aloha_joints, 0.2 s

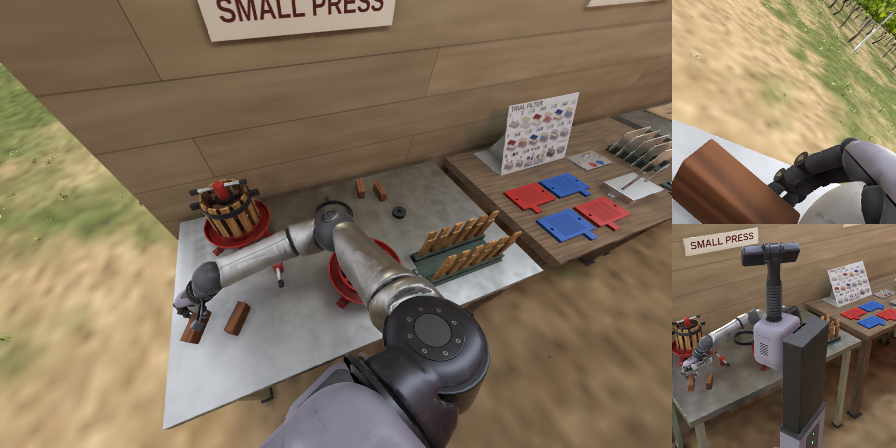R joints 70 20 85 88 -123 -42 39, 489 125 78, -11 12 -99, 74 67 0, 23, tips 13 21 104, 20 56 106, 5 56 105, -8 34 51. Torso joints 845. Base. Head -40 52. Camera 109 -48 711, 47 -39 -79, -64 -77 0
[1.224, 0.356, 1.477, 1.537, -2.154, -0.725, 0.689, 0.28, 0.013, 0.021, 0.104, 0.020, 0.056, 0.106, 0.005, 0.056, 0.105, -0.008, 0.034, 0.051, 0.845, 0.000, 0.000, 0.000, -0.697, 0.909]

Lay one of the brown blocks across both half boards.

[1.290, 0.543, 1.521, 1.625, -1.946, -0.737, 0.480, 0.10, 0.014, 0.037, 0.100, 0.019, 0.047, 0.103, 0.005, 0.048, 0.102, -0.008, 0.034, 0.050, 0.846, 0.000, 0.000, 0.000, -0.696, 0.909]
